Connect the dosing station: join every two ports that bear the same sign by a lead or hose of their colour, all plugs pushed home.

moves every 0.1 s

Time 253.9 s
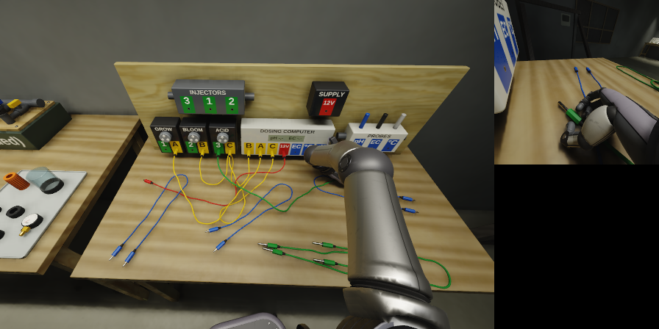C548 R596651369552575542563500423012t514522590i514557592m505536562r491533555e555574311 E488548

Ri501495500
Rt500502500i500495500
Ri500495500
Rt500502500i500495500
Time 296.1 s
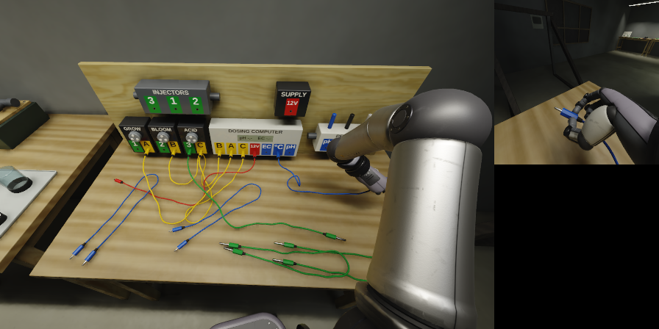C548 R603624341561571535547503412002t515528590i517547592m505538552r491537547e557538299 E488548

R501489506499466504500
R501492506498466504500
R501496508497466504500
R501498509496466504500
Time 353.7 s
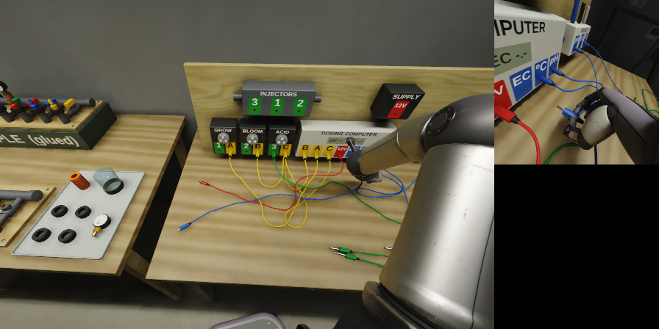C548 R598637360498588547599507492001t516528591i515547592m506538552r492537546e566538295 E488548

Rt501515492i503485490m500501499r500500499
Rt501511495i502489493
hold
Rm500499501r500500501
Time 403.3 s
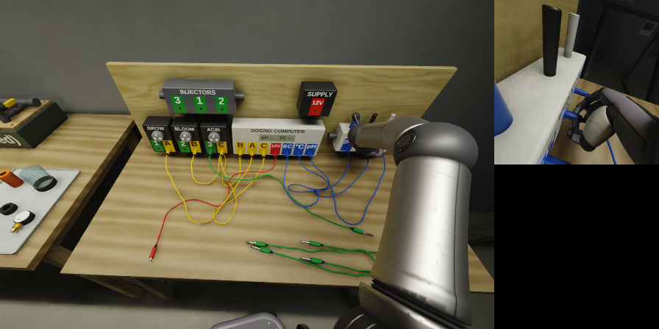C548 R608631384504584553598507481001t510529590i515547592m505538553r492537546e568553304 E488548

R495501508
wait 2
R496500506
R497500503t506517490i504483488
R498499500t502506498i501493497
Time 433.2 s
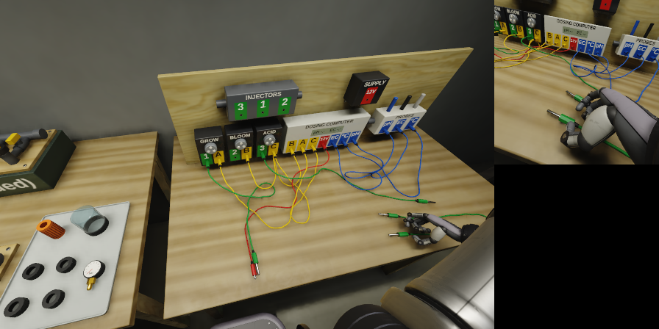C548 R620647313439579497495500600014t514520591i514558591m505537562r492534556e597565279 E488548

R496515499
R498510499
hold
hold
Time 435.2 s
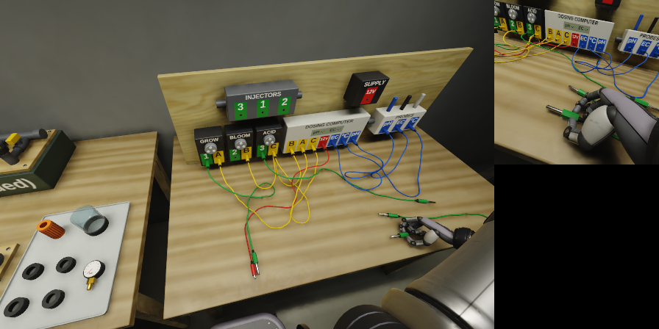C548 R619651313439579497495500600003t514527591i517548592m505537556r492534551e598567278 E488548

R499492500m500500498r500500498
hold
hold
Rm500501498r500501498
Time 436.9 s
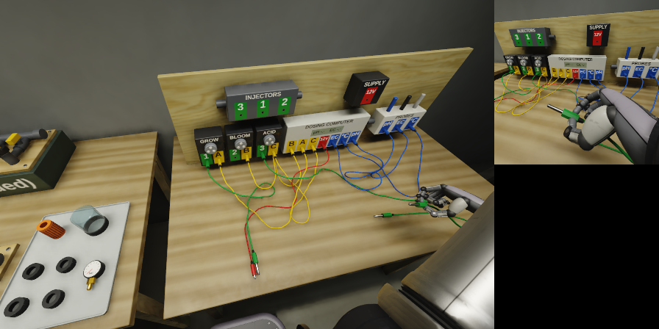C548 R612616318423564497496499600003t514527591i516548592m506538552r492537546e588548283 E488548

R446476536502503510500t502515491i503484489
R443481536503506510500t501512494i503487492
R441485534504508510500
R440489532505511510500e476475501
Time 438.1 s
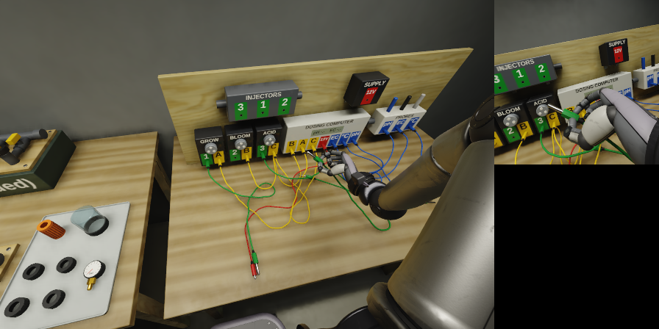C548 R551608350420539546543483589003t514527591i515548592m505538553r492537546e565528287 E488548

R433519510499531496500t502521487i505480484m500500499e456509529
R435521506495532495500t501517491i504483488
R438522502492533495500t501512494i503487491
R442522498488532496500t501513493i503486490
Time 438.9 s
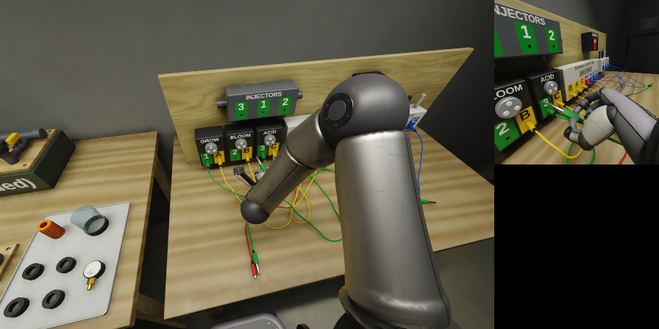C548 R513622353472556578590488542003t514527591i515548592m506538552r492537546e532536301 E488548

R459519489476524506500t503524484i505477480m500500501
R462521495474521507500
R466523504474518507500
R475523516477512504500
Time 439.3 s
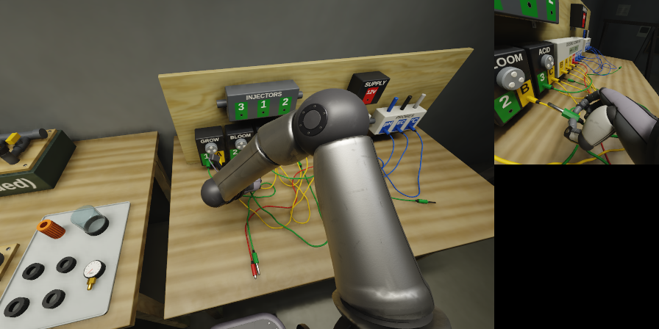C548 R498630351489577562599503514003t514527591i516548593m505538553r492537546e526542304 E488548

R484520524481506502500
R492513521
hold
R500501503499499500500t503522485i505478481
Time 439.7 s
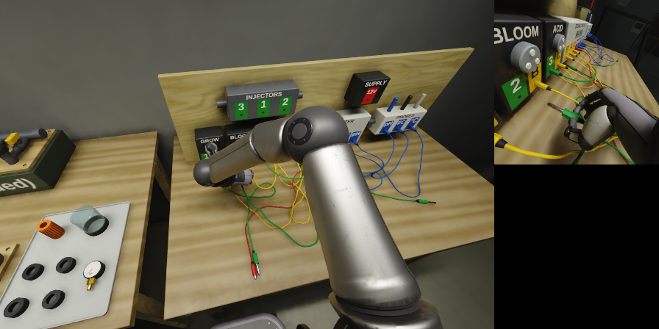C548 R494636357490587549599507508003t514528591i516548593m505538553r492537546e525550307 E488548

Rt502518489i504481485m500500499
Rt501514492i503485489m500501498r499501499
R500499500500500500500t501511494i503487491m500500499r500500499
hold
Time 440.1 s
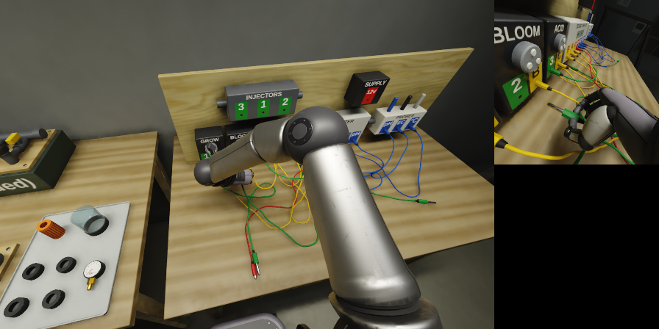C548 R494636357490587549599507509003t514527591i515548592m505538551r491537546e525550307 E488548

Rr500500501
hold
R498500506500498500500
R495502517499494500500
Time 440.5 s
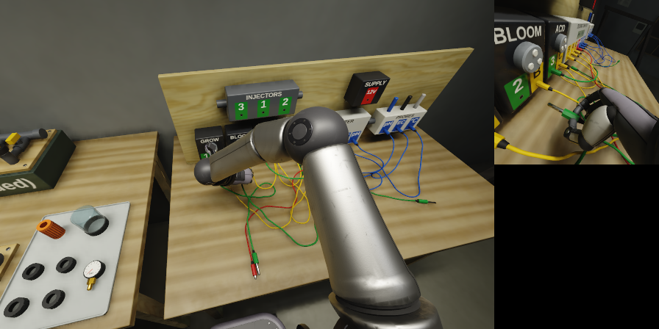C548 R494636357490587548599507509003t514527591i515547592m506538552r491537547e525550307 E488548

R493504526498492500500
R493504529
R495503522
hold
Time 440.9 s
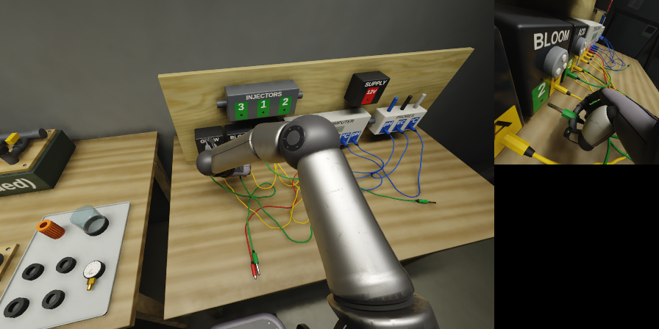C548 R492638367486588546599507516003t514527591i515547592m506538552r491537547e524554309 E488548

hold
R499499500
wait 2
R499499501
R499499503
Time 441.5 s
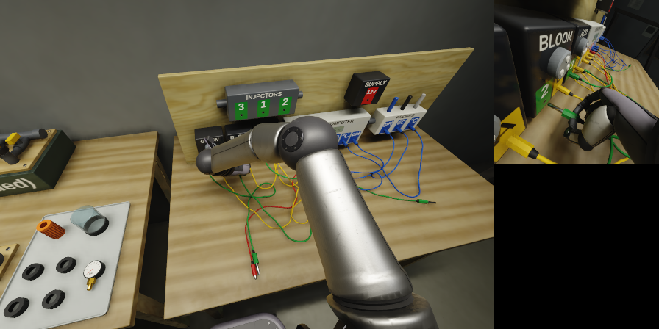C548 R492638367486588546598507516003t514527591i515547592m506538552r491537547e524555309 E488548

R499499505
R498499506
R498499505
R498499504t500512495i503487491m500500501r500499500
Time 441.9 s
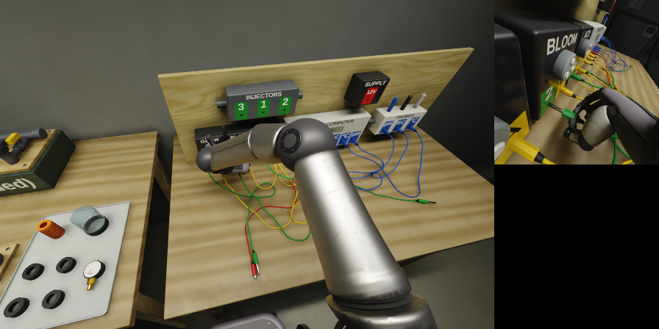C548 R491638369486588546598507516003t514527591i515547592m506538552r491537547e523556309 E488548

R499499502
hold
hold
hold
hold
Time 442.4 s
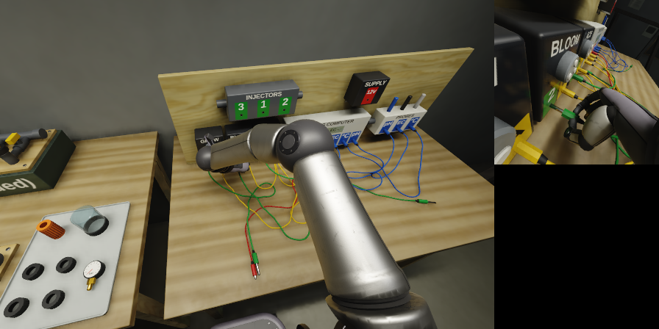C548 R491638370486588546598507516003t513527591i515547592m505538553r491536547e523557309 E488548

hold
R500499499
R500499498
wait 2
R500499499
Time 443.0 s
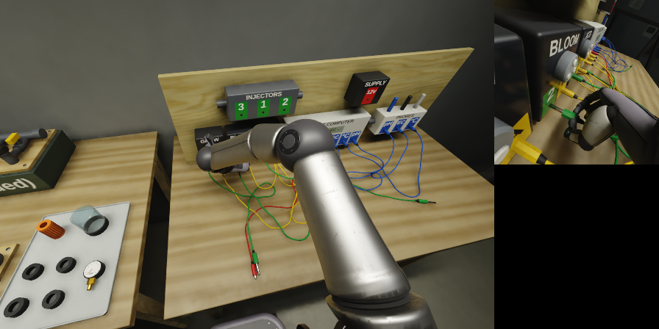C548 R491638370486588546598507516003t513527591i515547592m505538553r491536547e523556309 E488548

hold
hold
hold
R499499500
R499499502
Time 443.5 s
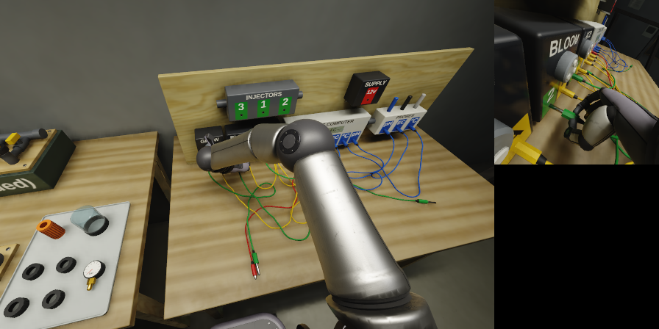C548 R491638370486588546598507516003t513527591i515547592m505538553r491536547e523556309 E488548

R498499504
R497499506
R497499506
R497499506
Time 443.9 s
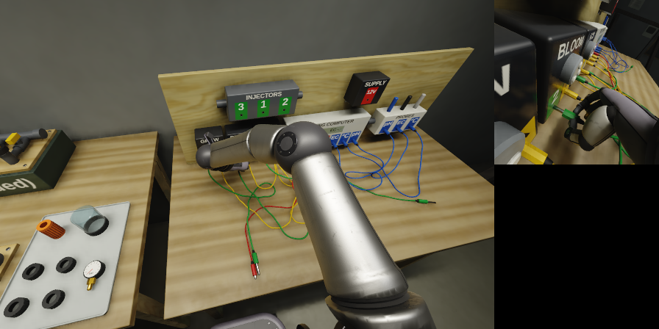C548 R491638372486588546599507516003t512527591i515548592m505538553r491536547e522558310 E488548

R497499507t501513494i503486490
R496499508500499500500t502515492i504484488
R496499509t503518491i504482486
R495500509t504520489i504480483
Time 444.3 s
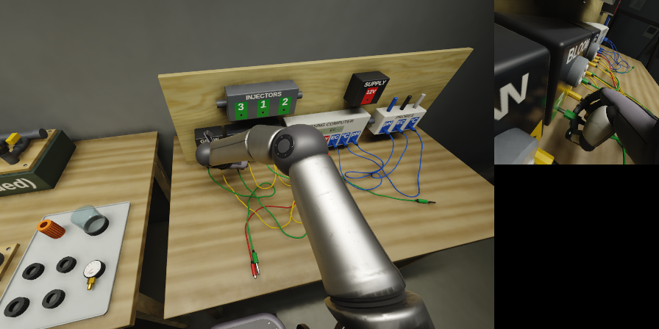C548 R490638375486588546598507516003t511527590i515548592m505538553r491536547e521559310 E488548

R494500508t505522487i505478481
R494498509t506523486i506477479
R495497511
R496498513
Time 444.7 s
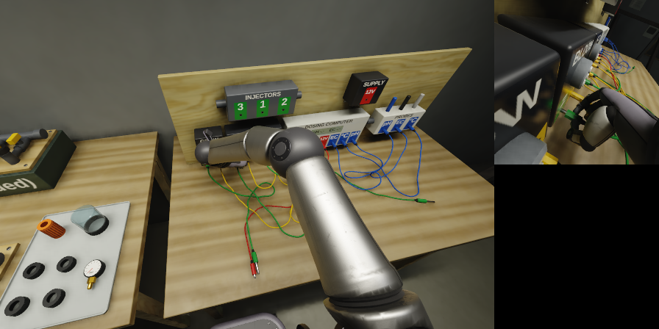C548 R489638377486588545598507516002t509528590i515548593m505538553r491536547e520561311 E488548

R496500514t508523485i506477481
R495500514
R494501513
R494500509
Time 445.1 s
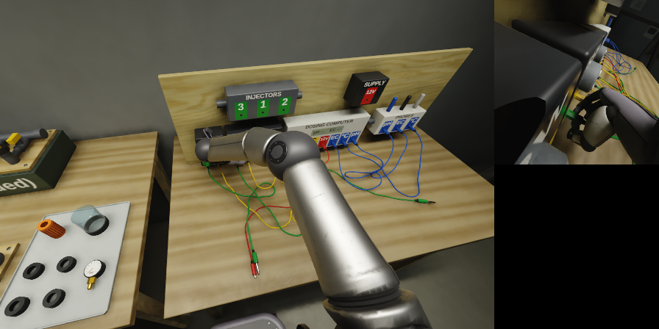C548 R489638379487588545598507516002t509529589i515549593m505538553r491536547e519563311 E488548

R494499507
R495498507
R496498507
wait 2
R497498504
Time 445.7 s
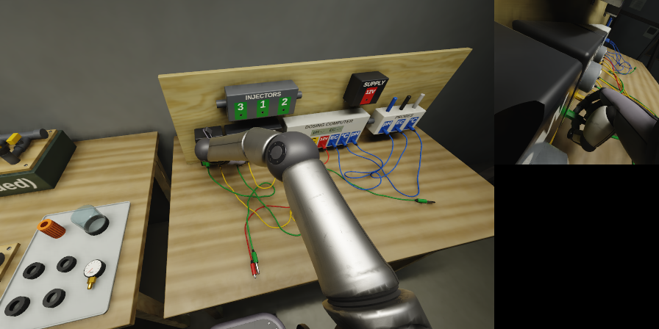C548 R488638379486588545598507516002t509529589i515549593m505538553r491536547e519563311 E488548

R498498502t507518490i505481486
R499499499t502506497i501492496
R500499497t500499500i500501500
R500500496t500498500i500502500
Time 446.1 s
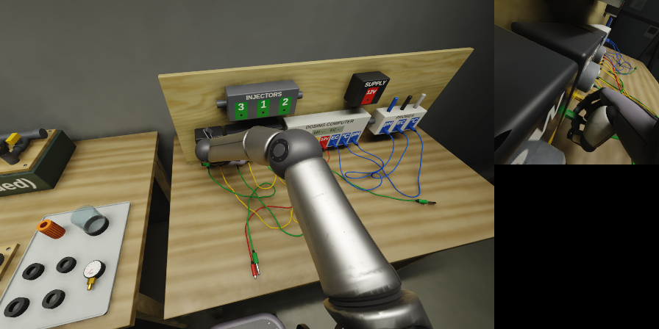C548 R489638378486588546598507516003t509528589i515550594m505538553r491536547e520562310 E488548

R500499496t500496500i500503500
R501491492t500495500i500503499
R503481486t502493501i499508498m500499504r500499504
R505477473503501500500t503496501i499506499m500498506
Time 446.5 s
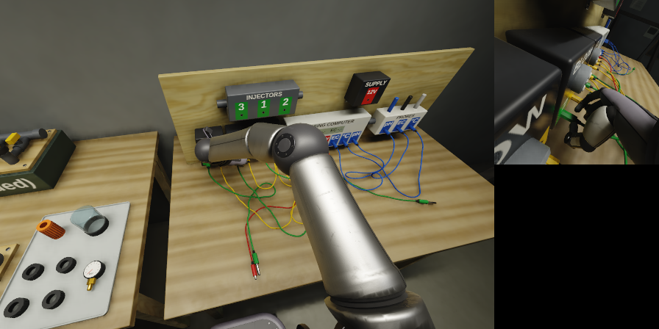C548 R490635375486588546598507517012t510522590i514557592m505537555r491535549e522559309 E488548

R508477459506501500500t504499501i500503499m500499506r500499504
R511479445509501501500m500500505r500499504
R513480437510501502500t502500500m500500504r500499504
R513482438510501502500r500499503
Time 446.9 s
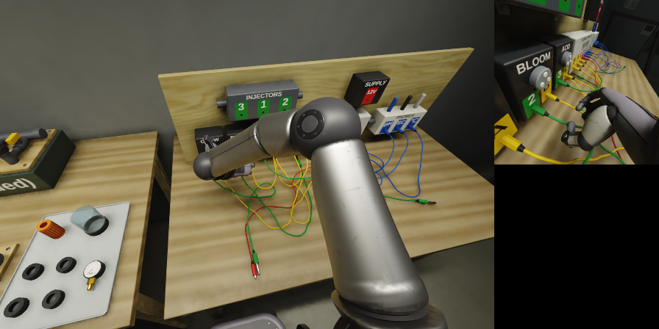C548 R493628360485583553598507516013t514522591i515558591m505536561r491534553e527545306 E488548

R511485447509501501500r500500502
R507490465
hold
hold
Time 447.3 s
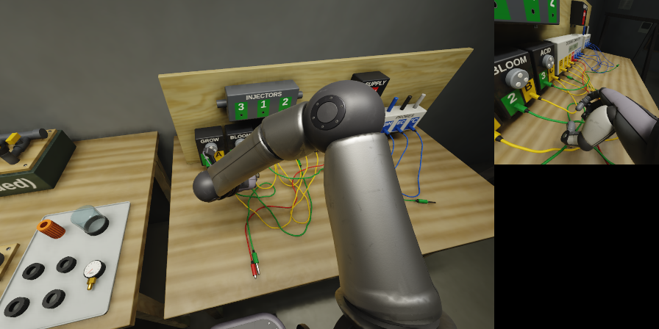C548 R496624347485579560598506516013t514521590i515558591m505536562r491534555e529538302 E488548

R500500499500500500500
hold
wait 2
B498503500
B491509500
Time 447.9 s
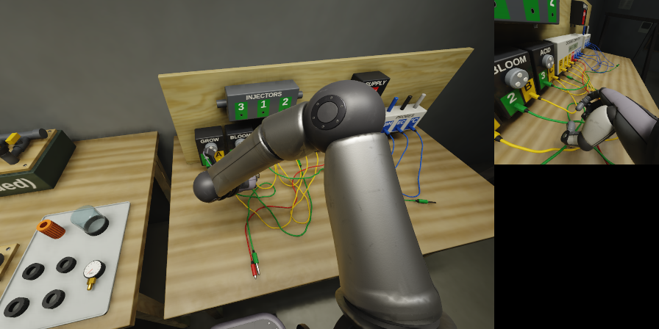C548 R496624347485579560598507516013t514521590i515558591m505536562r491534555e528537301 E488548

B481519500
B471529500
B463537500
B457542500
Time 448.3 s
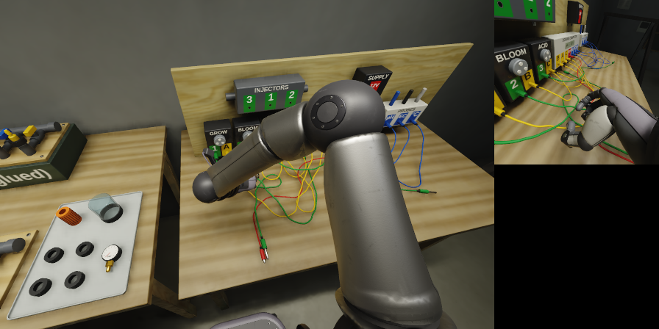C548 R495624346485579560598507516013t514521590i515558591m505536562r491534555e526537298 E488548

B455544500
B455544499
B458542499
B463537500
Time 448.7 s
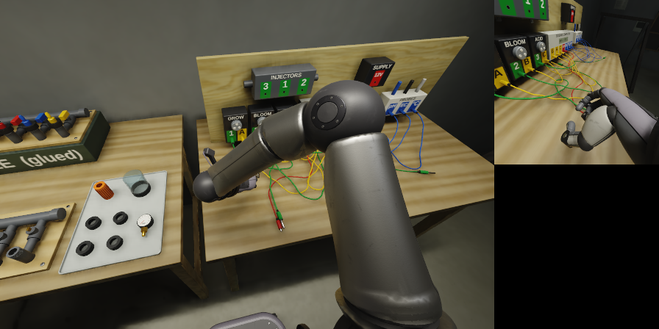C548 R496624347485578560598507516013t514521590i515558591m505536562r491534555e529538302 E488548

B471529500
B480520500
B490510500
hold
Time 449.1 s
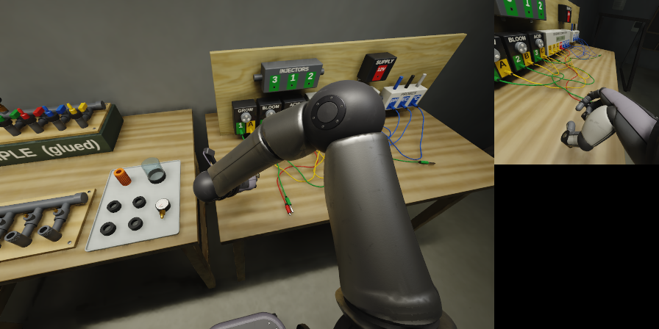C548 R496624347485578560598506516013t514521590i515558591m505536562r491534555e529538303 E488548

hold
hold
hold
hold
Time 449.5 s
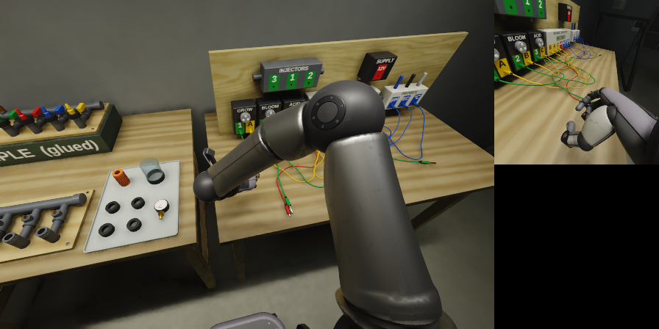C548 R496624347485579560598507516013t514521590i515558591m505536562r491534555e529537301 E488548

R515496499503499500500
R533493501507499500500
R555491502510498500500
R569490503510497500500
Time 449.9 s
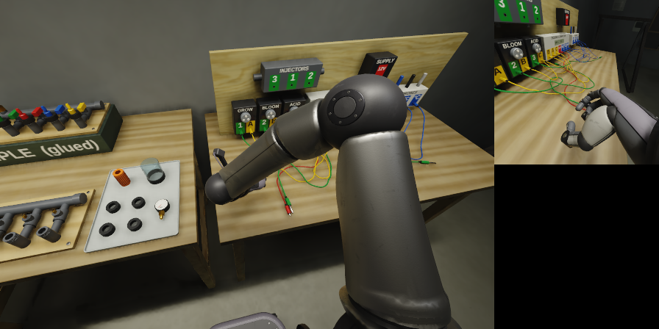C548 R505623347484575565598505518013t514521590i515558591m505536562r491534555e535535300 E488548

R578493503508496500500
R581497503504496499500
R581503503499496498500
R580508504494496496500
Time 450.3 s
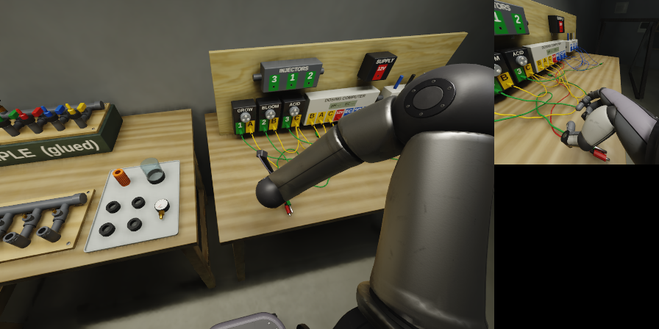C548 R531621349481571568597504523013t514521590i515558591m505536562r491534555e554530294 E488548

R579514504490496495500
R578519505486496493500
R573524506483496493500
R564528508482496492500
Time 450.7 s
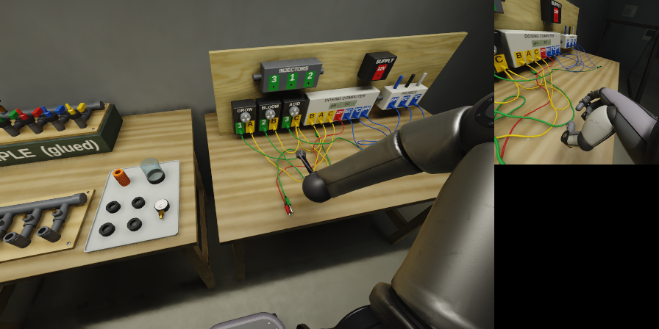C548 R558628351483581556596501528013t514521590i515558591m505536562r491534555e568531288 E488548

R543532511486498494500
R522533513492499496500
R506524510
hold
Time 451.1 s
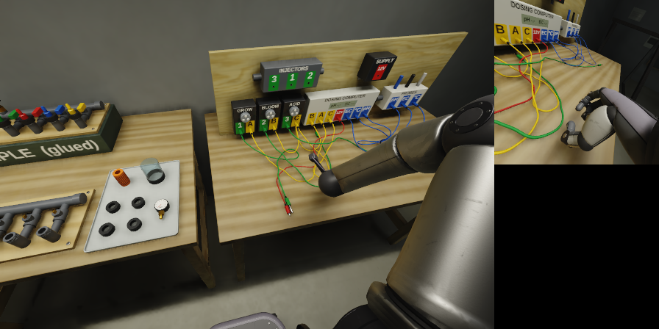C548 R569638354486588545595500530013t514521590i515558591m505536562r491534555e568537293 E488548

R499503501
R499499499500500500500
hold
hold
hold
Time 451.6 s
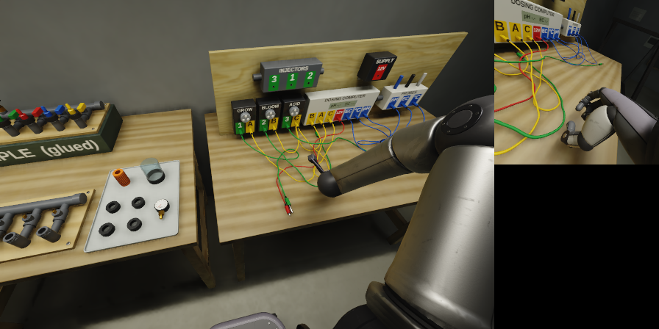C548 R569639355486588545595500530013t514521590i515558591m505536562r491534555e568537294 E488548

hold
R499499500
hold
R499499501
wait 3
R497509509t500504500i500496500
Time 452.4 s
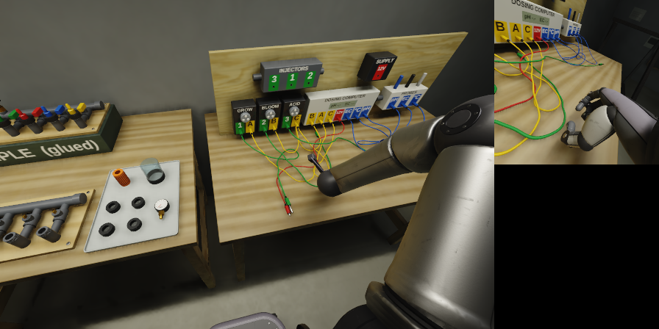C548 R569639355486588545595500530013t514521590i515558591m505536562r491534555e568537294 E488548

R494518518t500505500i500495500
R493524524i500495500
R493524522i501495500
R495522514i501495500
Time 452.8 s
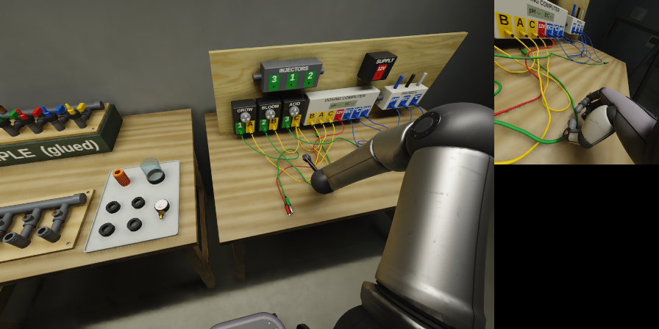C548 R567646362486588545595500530005t514526590i515552592m505536562r491534555e565544300 E488548

R498519506500500500500t500501500i500495500
R502514498t500502500i500495500
R506509493t500503500i500495500
R510505487t501504500i501495500
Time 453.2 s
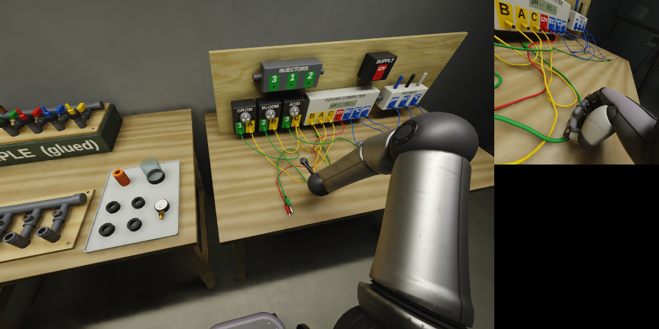C548 R568652363486588545596500530000t514528591i516546592m506536562r491534555e564549302 E488548

R514502484t501504500i501495499
R516500482t500504500i501495499
R517500482t499505500i501496499
R518500484i500497499
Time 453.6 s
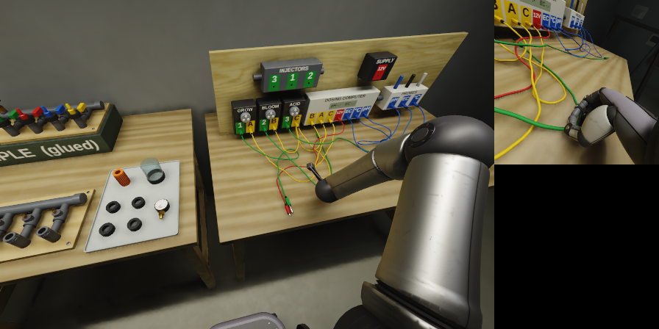C548 R573652358486588545595500530000t516531591i517541592m506536562r491534555e569548300 E488548

R519500485t498506499
R522500487
R524501488t497505498
R525501489t497505497i501497498
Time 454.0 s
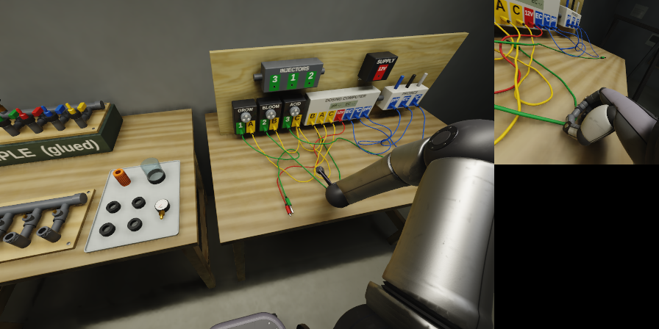C548 R579652354486588545595500530000t519531593i516540591m506536562r491534555e574548296 E488548

R526501489t496507495i501495496m500500498r500500497
R527501489t495508495i501496497m500500497
R527501488
R527501489m500500497r500500498
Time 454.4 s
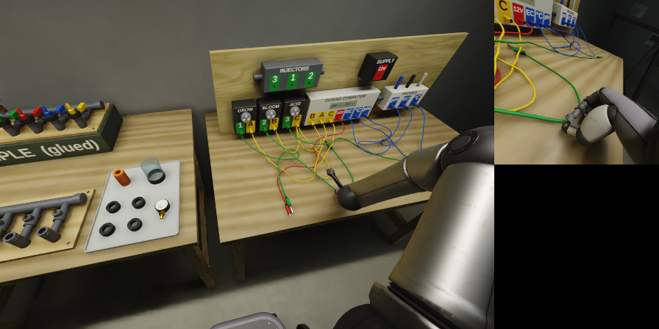C548 R587652352486588545595500530000t521530592i517539590m506536559r491534553e579548293 E488548

R526501490r500500498
R526502491m500500497r500500498
R523499494r500500498
R522499494m500500498r500501498
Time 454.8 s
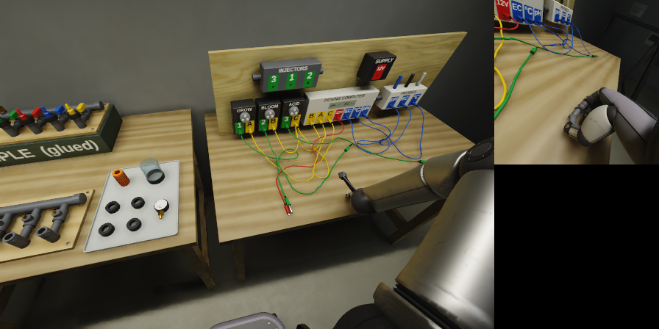C548 R595653350486588545595500530000t517532591i516540591m506536556r491534550e582548290 E488548

R522499495m500501498
R523499496t498506497i500498498r500501499
R523499498t498505498i500500499m500501500
R523499499t498504498m500500501r500500501
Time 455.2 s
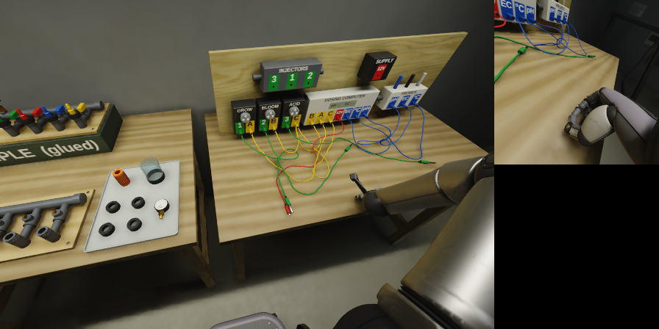C548 R603653348486588545595500530000t516533591i516541591m506537555r491535549e585549287 E488548

R522499500m500500502
R523499500r500500502
R523499501t499503498
R523499500i500499499
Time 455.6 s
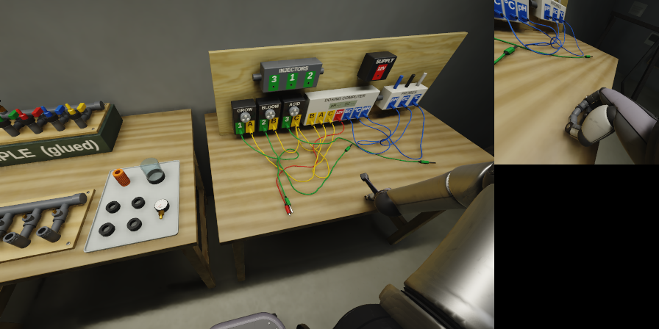C548 R609653348486588545595500530000t516533591i516542591m506537556r491535550e588550285 E488548

R523499500
R523499500t499502498
R521498500
R512493500
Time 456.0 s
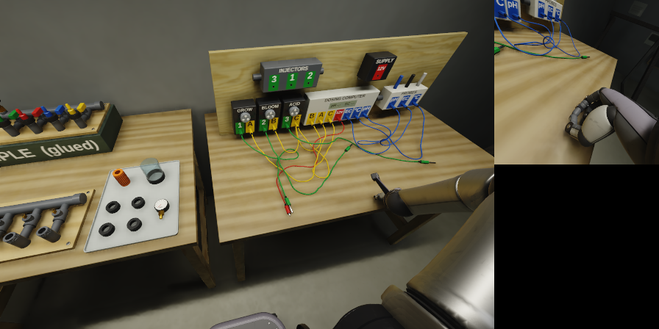C548 R618652349486588545595500530000t516533590i516543591m506537556r491535551e590552283 E488548

R502485500m500499501r500499500
R496472500t499499499i500503500m500500501r500499501
R496460500t499492500i499510501m500500502r500499503
R498452500t499488501i498515501r500499504
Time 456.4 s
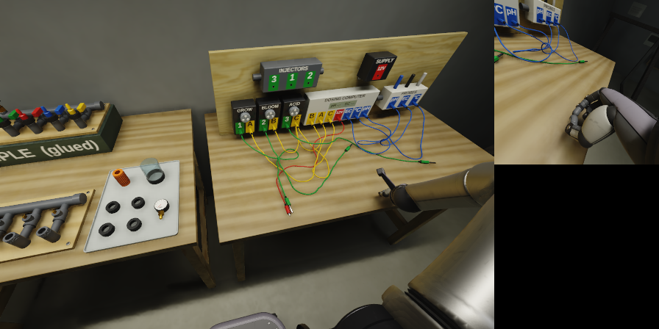C548 R619647349486588545595500530000t515532590i516544591m506537557r491534551e587546282 E488548

R499452499m499500504
R499466499t500494500m499500504r500500502
R499482499
Rt500500499i500499500
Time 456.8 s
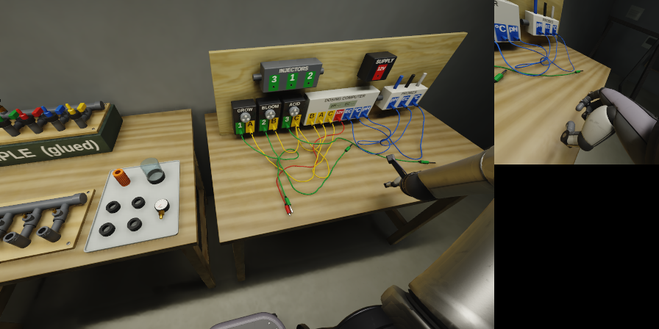C548 R619633349486588545596500530014t514521590i514558592m505537562r491534555e582536281 E488548

Rt500501500i500499500
R499499500
hold
B502497500
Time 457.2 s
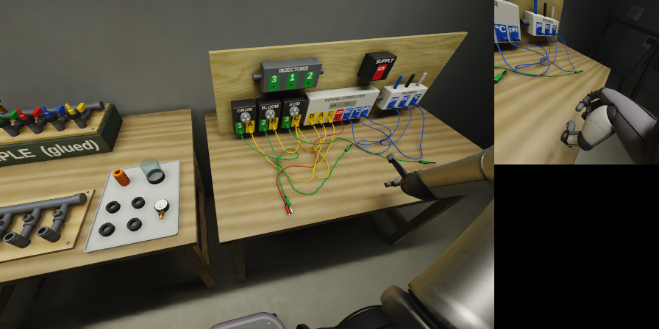C548 R619632349486588545596500530013t514522590i514558592m505537562r491534555e582536280 E488548

B506491500
B513481500
B520470500
B526461501
